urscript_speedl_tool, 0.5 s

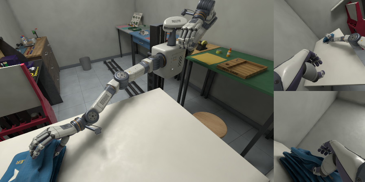R -374 471 261, -53 46 -71, -28 -89 -37, 56, tips 15 11 124, 21 82 126, 4 82 126, -13 83 122, -28 86 109. L 234 219 696, -17 97 -19, 68 25 69, 22, tips 15 -28 124, 21 -66 125, 4 -65 125, -13 -67 121, -28 -68 109. Base. Camera 1362, -3 58 81, 100 5 0

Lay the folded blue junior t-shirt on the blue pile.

speedl(in_tool([-0.028, 0.001, 0.001, 0.00, 0.00, 0.00]), a=5) # right
rq_move(106) # right
set_thumb([0.000, 0.000, 0.000]) # right
set_index([0.000, 0.000, 0.000]) # right
set_middle([0.000, 0.000, 0.000]) # right
set_ring([0.000, 0.000, 0.000]) # right
set_little([0.000, 0.000, 0.000]) # right
speedl(in_tool([0.000, 0.000, 0.000, 0.00, 0.00, 0.00]), a=5) # left
rq_move(194) # left
set_thumb([0.000, 0.000, 0.000]) # left
set_index([0.000, 0.000, 0.000]) # left
set_middle([0.000, 0.000, 0.000]) # left
set_ring([0.000, 0.000, 0.000]) # left
set_little([0.000, 0.000, 0.000]) # left
set_base([0.000, 0.000, 0.000])
